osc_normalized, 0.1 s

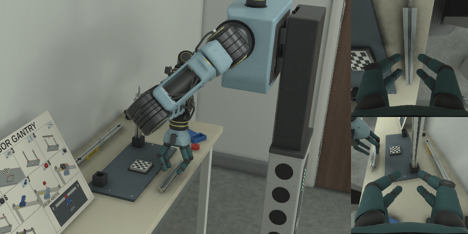R 392 -120 129, 14 81 -57, 98 -18 0, 32, tips 19 -24 131, 19 24 131, -19 24 131, -19 -24 131. L 239 137 39, 0 16 -99, -100 1 0, 32, tips 19 24 131, 19 -24 131, -19 -24 131, -19 24 131. Base. Camera -283 1666 924, 30 -87 -40, -94 -34 4

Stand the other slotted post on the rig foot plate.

[0.000, 0.000, 0.000, 0.000, 0.000, 0.000, 0.43, 0.000, 0.000, 0.000, 0.000, 0.000, 0.000, 0.000, 0.000, 0.000, 0.000, 0.000, 0.000, 0.002, -0.005, -0.030, 0.000, 0.000, 0.000, 0.43, 0.000, 0.000, 0.000, 0.000, 0.000, 0.000, 0.000, 0.000, 0.000, 0.000, 0.000, 0.000, 0.000, 0.000, 0.000]
